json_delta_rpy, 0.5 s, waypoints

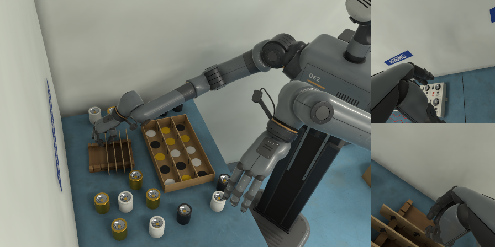R 523 -638 99, 3 -3 -100, 79 -61 4, 11, tips 16 33 123, 25 61 124, 6 61 124, -13 41 66. L 619 -20 535, 0 0 -100, -100 0 0, 96, tips 17 13 122, 29 -106 123, 6 -107 125, -18 -107 121. Base. Camera 1102 118 1186, -58 -39 -71, -63 77 9

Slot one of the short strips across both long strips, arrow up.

{"right": {"position": {"x": -1.1, "y": 3.4, "z": -45.5}, "rotation": {"roll": 0.0, "pitch": 0.0, "yaw": -0.2}, "thumb": {"thumb_x": 0.1, "thumb_y": 0.1, "thumb_z": 0.0}, "index": {"index_x": -0.2, "index_y": 0.1, "index_z": 0.0}, "middle": {"middle_x": 0.0, "middle_y": 0.1, "middle_z": 0.0}, "ring": {"ring_x": -0.2, "ring_y": 0.1, "ring_z": -0.5}}, "left": {"position": {"x": -0.2, "y": 0.2, "z": 0.1}}}
